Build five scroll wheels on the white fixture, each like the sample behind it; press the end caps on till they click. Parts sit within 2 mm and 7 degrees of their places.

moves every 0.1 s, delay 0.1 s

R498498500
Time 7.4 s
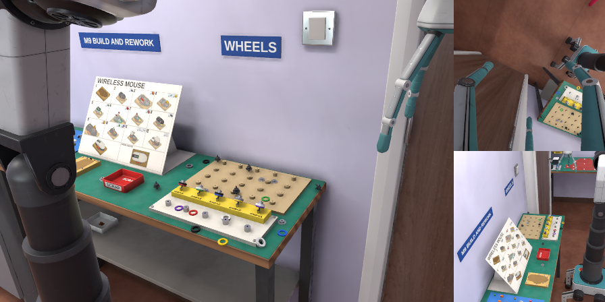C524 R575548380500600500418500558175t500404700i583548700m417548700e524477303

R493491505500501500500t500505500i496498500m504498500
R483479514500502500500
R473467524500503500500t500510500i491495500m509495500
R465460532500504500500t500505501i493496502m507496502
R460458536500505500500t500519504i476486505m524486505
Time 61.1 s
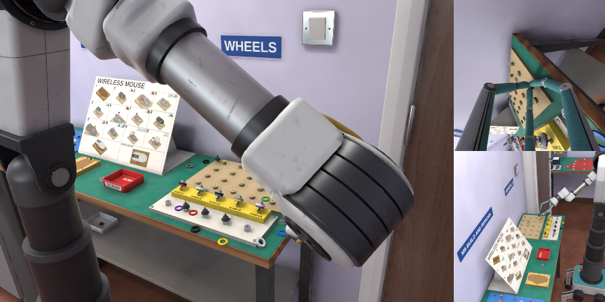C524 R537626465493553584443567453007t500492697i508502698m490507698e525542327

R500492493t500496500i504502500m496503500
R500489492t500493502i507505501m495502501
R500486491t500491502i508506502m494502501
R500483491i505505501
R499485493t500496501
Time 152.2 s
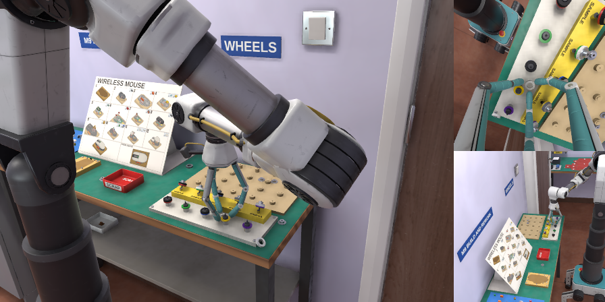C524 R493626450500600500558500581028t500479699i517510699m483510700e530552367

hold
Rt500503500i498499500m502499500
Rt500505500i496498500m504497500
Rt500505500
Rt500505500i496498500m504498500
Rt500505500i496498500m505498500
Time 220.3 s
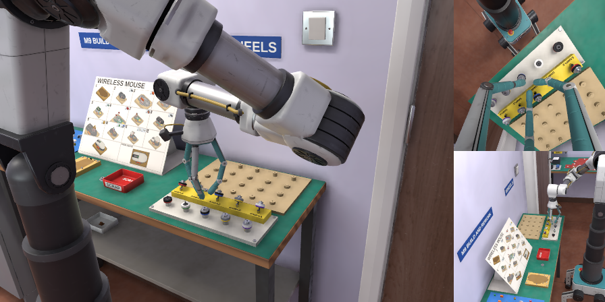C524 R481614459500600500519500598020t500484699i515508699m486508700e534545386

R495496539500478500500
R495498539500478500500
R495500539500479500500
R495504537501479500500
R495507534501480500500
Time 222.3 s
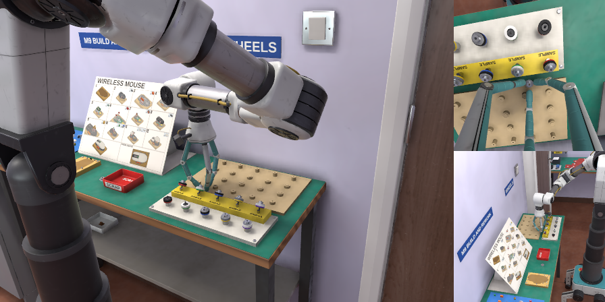C524 R479626486500600500467500594020t500484699i515508699m486508700e527545408

hold
hold
Rt500503500i498499500m503498500
Rt500505500i496498500m505497500
Rt500505500i496498500
Rt500505500i496498500m505497500
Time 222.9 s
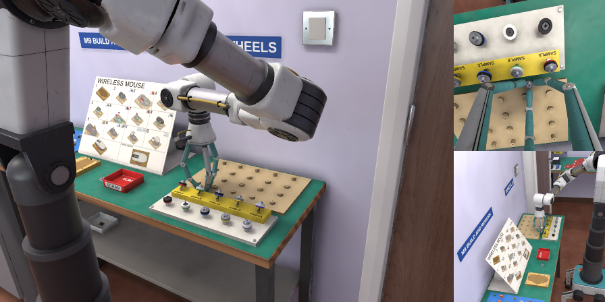C524 R479627486500600500467499594015t500486699i513507699m488507700e527545408

Rt500505500i496498500m505497500
Rt500505500i496498500m505497500
Rt500499500i496498500m500499500
Rt500499500i496498500
Ri496497500
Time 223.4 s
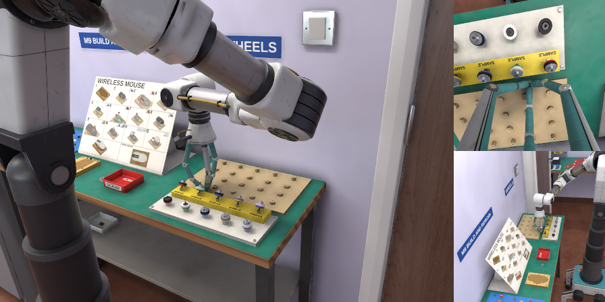C524 R479626486500600501467499594005t500491700i507504700m492504700e527545408

Ri495497500
Rt500504498i496498498m506497497
Rt500508497i491495496m511494496
Rt500508497m511494496
Rt500507498i491495496m511494496
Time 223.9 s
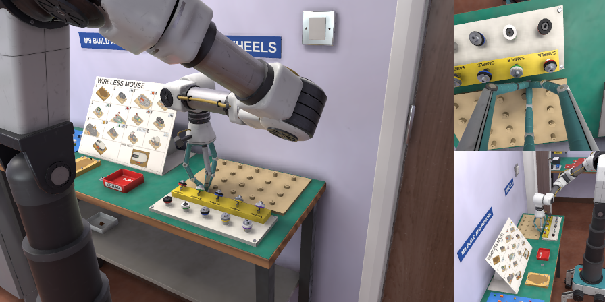C524 R478626486500600501467499594000t500493699i504502699m494503699e527545408

Rt500508497i490494495m512493495
Rt500509497i488494495m513493495
Rt500510496i488493494m514492494
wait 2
R499489499
R498476498
R495460490t500508497i490494495m512493495e512485499
R490452479t500506498i492495496m510494496
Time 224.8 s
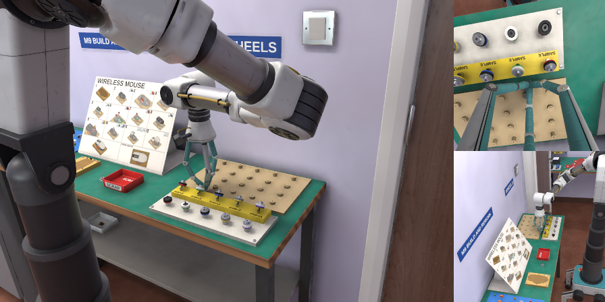C524 R479624485500600500467500594000t500493698i504502699m495503699e528544408

R485455464
R480465452
R478480446t500508498i490495496m511493496
R478493447t500509497i489494495m512493495
R483506459t500510497i487493495m514492494
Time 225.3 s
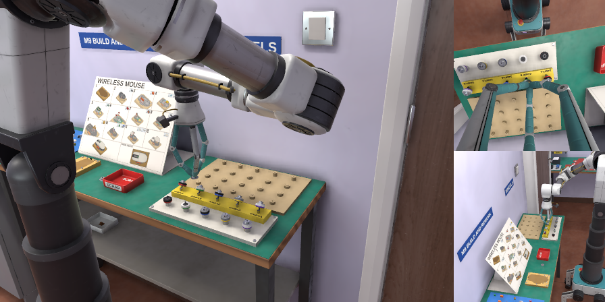C524 R472607471500600501466499594000t500493699i504502699m495503699e533541402

R489513475t500506498i492495497m510494496
R494515488
R497512496
hold
R499502500
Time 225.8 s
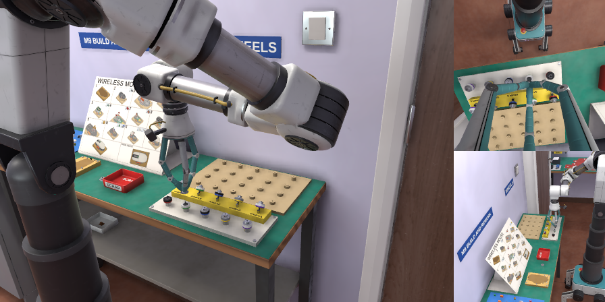C524 R467612459500600501467499594000t500493699i505502699m495503699e532545396

hold
hold
hold
R498505500
R497509501500500499500
R497512501
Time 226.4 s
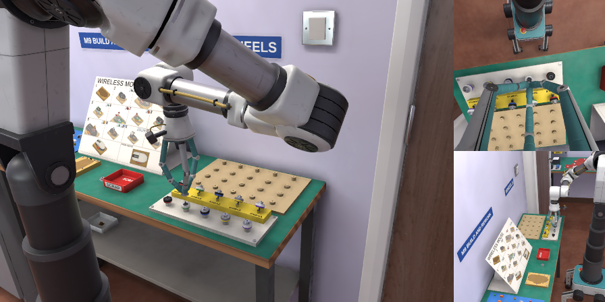C524 R468613460500600500467500594000t500493699i505502699m495503699e532545395

R497512501
R498510500
R498508500
R499506500
R499505500
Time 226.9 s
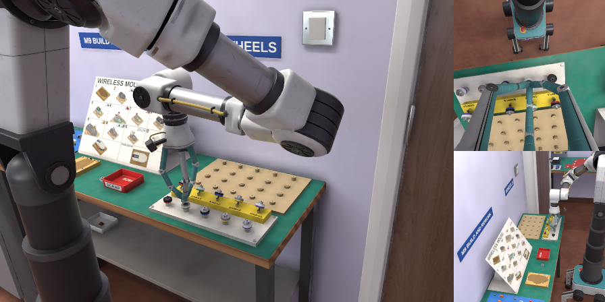C524 R467618460500600500467500594000t500493699i505502699m495503699e531547395

R499505500
R499504499
hold
hold
hold
